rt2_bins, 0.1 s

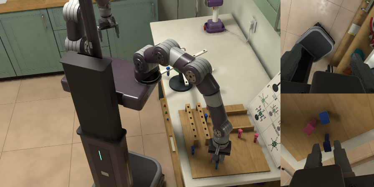R -100 -590 83, 1 1 -100, 19 -98 0, 26. L 411 219 274, 0 0 -100, 64 -77 0, 94. Base. Camera -1031 -707 1363, 65 34 -68, 40 -91 -7

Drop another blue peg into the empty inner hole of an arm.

0 128 128 126 128 128 128 185 128 128 128 128 128 128 0 128 128 128
